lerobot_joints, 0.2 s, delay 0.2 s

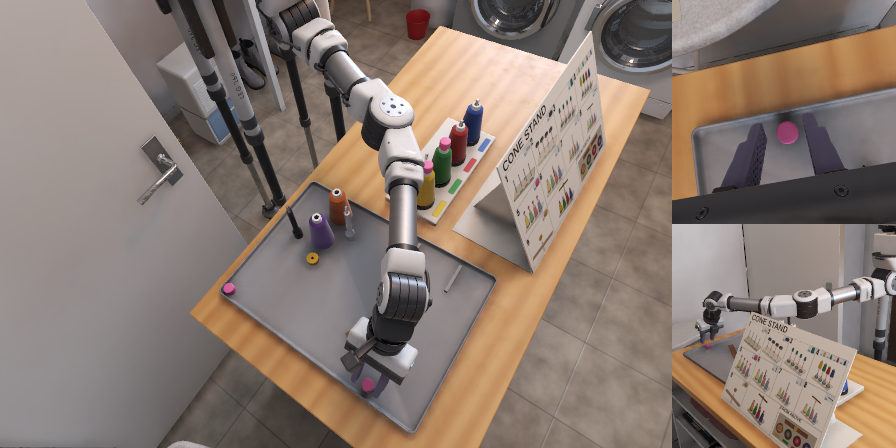R joints -2 82 78 45 89 66 32, 921 -351 51, 16 -48 -86, -95 -31 0, 37. Torso joints 683. Base. Camera 1020 -397 820, -45 23 -86, 60 79 -11
{"j1.pos": -1.5, "j2.pos": 81.6, "j3.pos": 78.2, "j4.pos": 45.5, "j5.pos": 88.8, "j6.pos": 66.1, "j7.pos": 31.9, "grip.pos": 33, "t1.pos": 683.1, "forward.pos": 0.0, "left.pos": 0.0, "turn_left.pos": 0.0}

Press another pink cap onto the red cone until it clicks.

{"j1.pos": -0.9, "j2.pos": 79.7, "j3.pos": 78.6, "j4.pos": 43.9, "j5.pos": 89.0, "j6.pos": 64.6, "j7.pos": 34.0, "grip.pos": 0, "t1.pos": 683.1, "forward.pos": -0.1, "left.pos": 0.0, "turn_left.pos": 0.0}
